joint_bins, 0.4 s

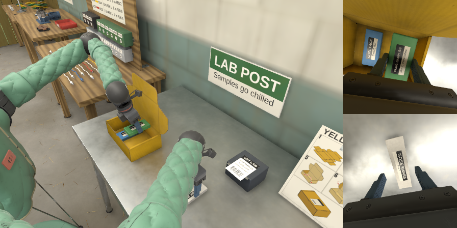R joints 119 51 -124 111 103 -74 35, 726 -286 65, 0 0 -100, 30 -95 0, 71. L joints 104 37 -96 128 83 -89 105, 623 57 119, 28 7 -96, 26 -97 0, 55. Torso joints 484. Base. Camera 475 -776 787, 29 76 -59, 93 -36 -1

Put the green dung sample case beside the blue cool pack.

128 128 128 128 128 128 128 164 123 128 125 129 121 130 129 122 128 128 128 128
